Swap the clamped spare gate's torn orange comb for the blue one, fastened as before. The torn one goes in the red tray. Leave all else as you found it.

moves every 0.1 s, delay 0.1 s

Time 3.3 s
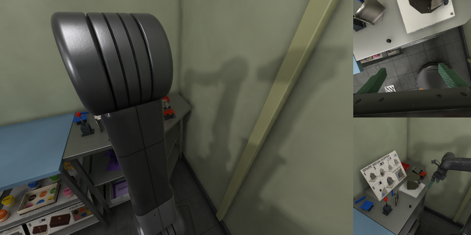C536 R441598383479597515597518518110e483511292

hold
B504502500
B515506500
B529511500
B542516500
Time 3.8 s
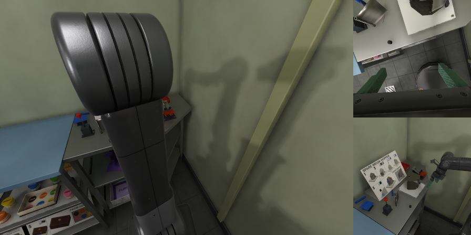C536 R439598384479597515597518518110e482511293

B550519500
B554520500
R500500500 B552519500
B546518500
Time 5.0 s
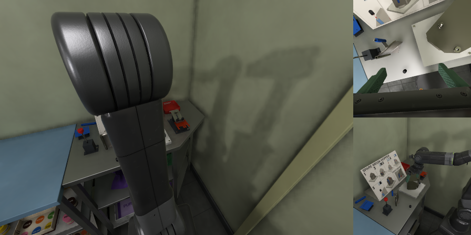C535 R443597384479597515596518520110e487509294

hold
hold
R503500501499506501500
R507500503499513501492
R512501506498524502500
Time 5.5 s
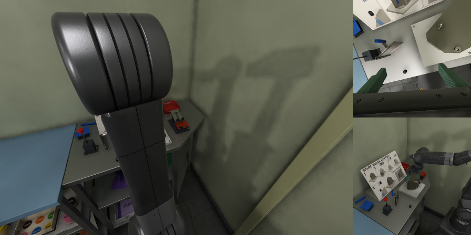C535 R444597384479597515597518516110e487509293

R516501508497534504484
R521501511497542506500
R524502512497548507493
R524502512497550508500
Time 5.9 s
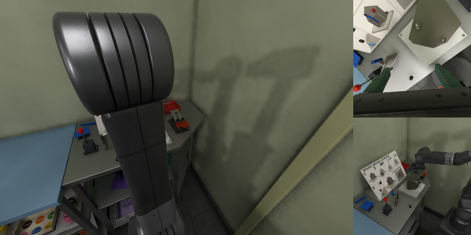C535 R450597388482596520592524469094e488509293

R524501513498550509492
R525501513499550510500
R525502512500551511492
R524502512500550512500
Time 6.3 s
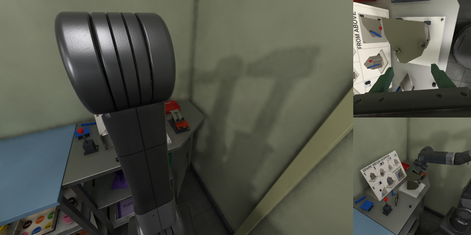C535 R461598394488595528542531415079e488509293

R524501513501549514492
R524501513502550515500
R524501512502549515492
R524502512503548516500
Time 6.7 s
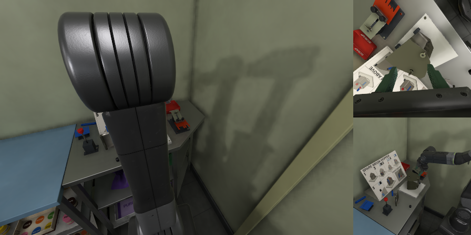C535 R471599399493593537466532412063e489509294

R525502513504548518493
R524501513505548519500
R524501512505548520492
R524501512506547521500
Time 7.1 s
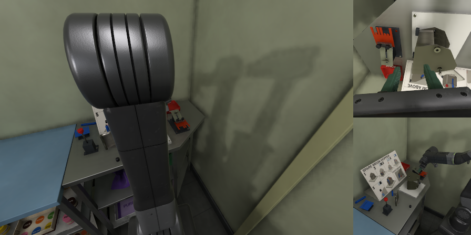C535 R482600405498589545410518461048e489509295

R524501512507546522492
R524501512507545522500
R524502512506545523496
R521504513504545524500
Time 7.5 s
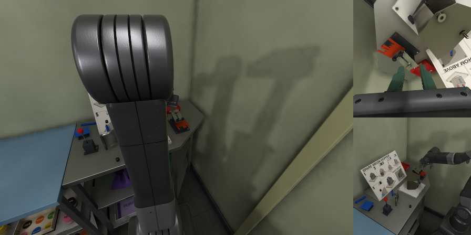C535 R492600411504585552405486529032e489510298

R518506513502544525500
R515509512497544525500
R512511512493544525500
R510513512491544524500
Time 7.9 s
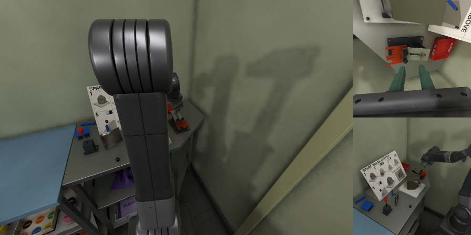C535 R500603417507587549454459579028e489511306

R509514512490545522500
R508513512488546519500
R508513511488547517500
R509513511488548514500
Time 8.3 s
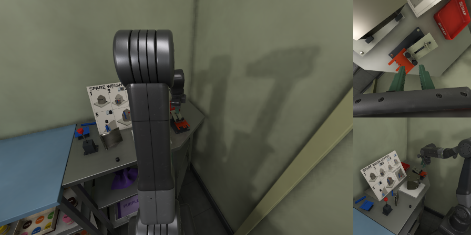C537 R504613420504595530529470591028e487519320

R509512511488548511500
R508513510488545508500
R507514509489540506500
R505515507492531504500
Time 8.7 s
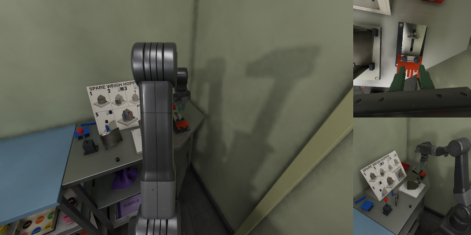C537 R508619425502600510585494552028e489526335

R503514504494521502500
R502510501497511500500
R501507499
hold
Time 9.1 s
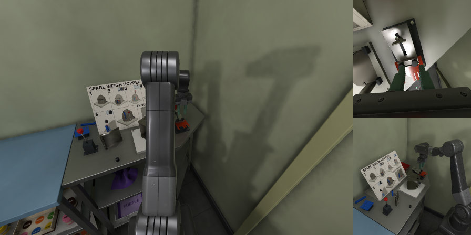C536 R510622429500600500598500521028e491528345

R499501499500500500500
hold
hold
hold
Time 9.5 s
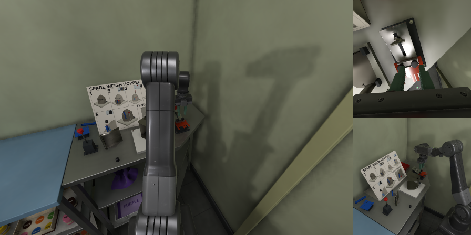C537 R509626428500600499598500519028e490531345

hold
R500498498
hold
R500498498
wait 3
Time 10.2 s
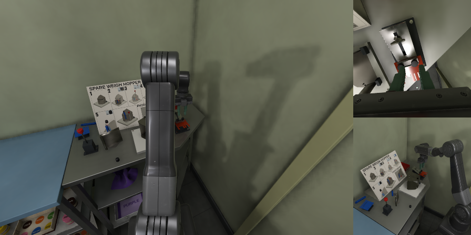C537 R509626427500600500598500520028e490531344

R500502499
R502506499
R503510500500501500500
R503513500
R502514499
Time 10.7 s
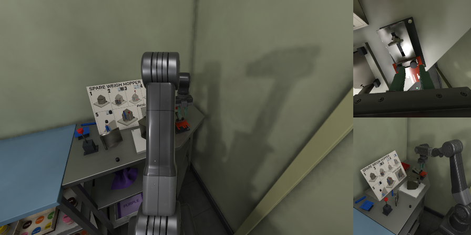C537 R510628428500600500598500519028e491532345

R501513499
R500510499
R499506499
R499502499
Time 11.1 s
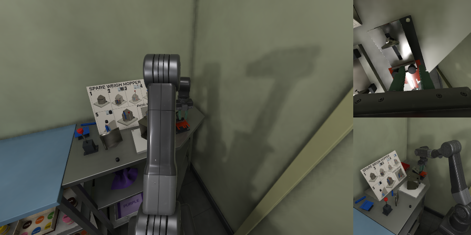C536 R511631428500600499598500519028e492531348

hold
hold
R500499499501500500482
hold
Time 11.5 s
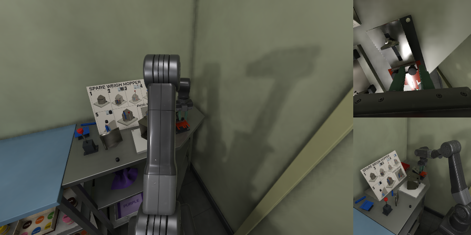C536 R511632428500600500598500519028e492531348

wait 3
R499499499500500500493
hold
hold
R500499499500488500500
R500499499500474500500
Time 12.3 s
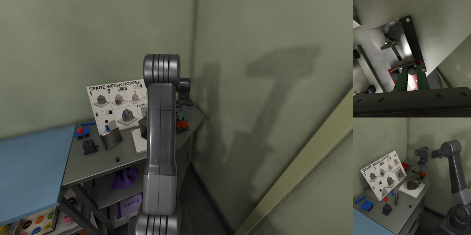C537 R511635428500600500598500519017e491533348

R500499499500458500500
R500499499500447500500
R499499499500442500500
R499499499500440500500
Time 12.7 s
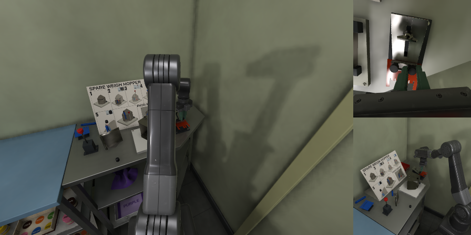C537 R511635428500600500572500569017e491534348

R499499499500440500500
R500499499501440500500
R500499499501440500500
R500499499501441500500
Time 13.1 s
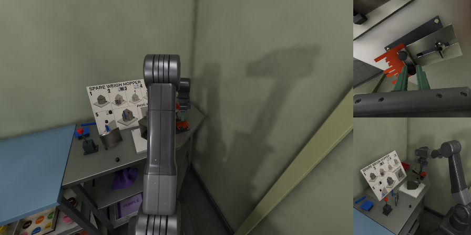C537 R511635428500600500490500600017e491534348

R500499499501441500500
R499499499501440500500
R499499499501440500500
R499499499501440500500
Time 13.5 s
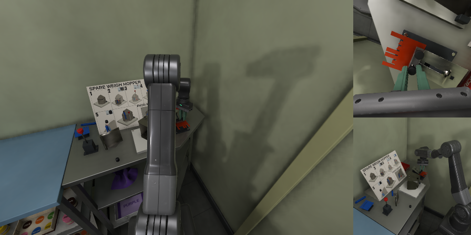C536 R511632428500600500416500554017e492531348

R500499499500441500500
R500499499500441500500
R500499499501440500500
R499499499501440500500
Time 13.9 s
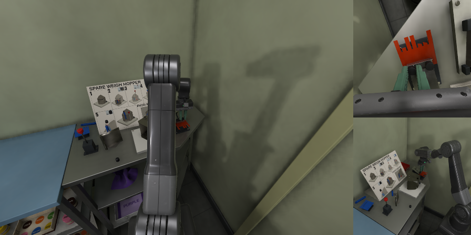C537 R511635428500600500405500469017e491534348

R499499499500440500500
R499499499500440500500
R499499499501441500500
R500499499501441500500
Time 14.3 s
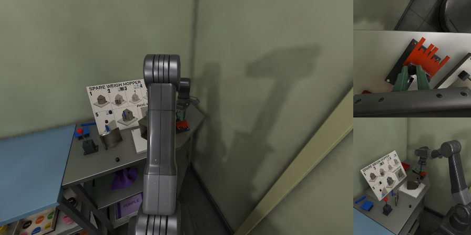C537 R511635428500600500466499406017e491534348

R500499499501440500500
R499499499501440500500
R499499499501440500500
R499499499501442500510
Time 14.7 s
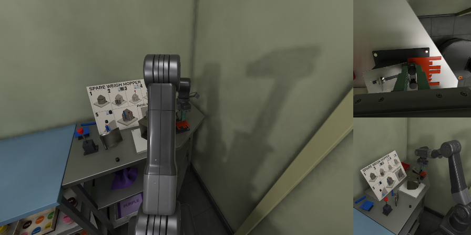C536 R511632428500600499552500415017e492531348

R499499499501453500500
R499499499501467500500
R500499499500482500500
R500499499500494500500
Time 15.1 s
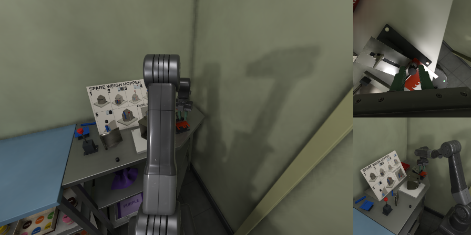C536 R511632428500600500595500469027e492531348

hold
hold
hold
hold
R500499499500512500500
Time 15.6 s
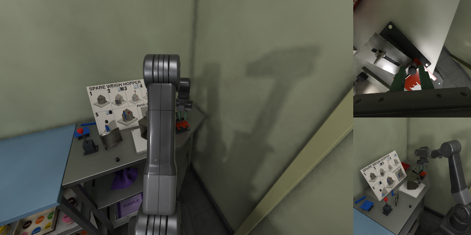C537 R511635428500600500596500474027e491534348

R500499499500527500500
R500499499500542500500
R499499499500553500500
R499499499500558500500
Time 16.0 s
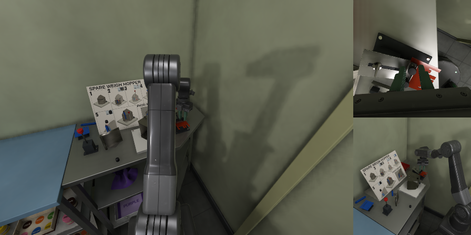C536 R511632428500600500574500433027e492531348

R500499499500559500500
R500499499500560500500
R500499499500560500500
R499500499500560500500
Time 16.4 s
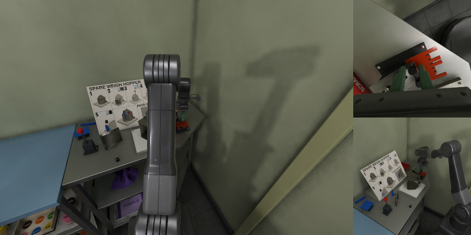C537 R511635428500600500493500400027e491534348

R499500498500560500500
R500499498500559500500
R500499499500559500500
R500499499500560500500
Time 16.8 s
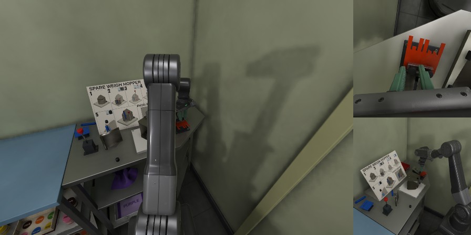C536 R511632428500600500418500442027e492531348

R499499499500560500500
R499499499500559501500
R500499499500559501500
R500499499500560500500
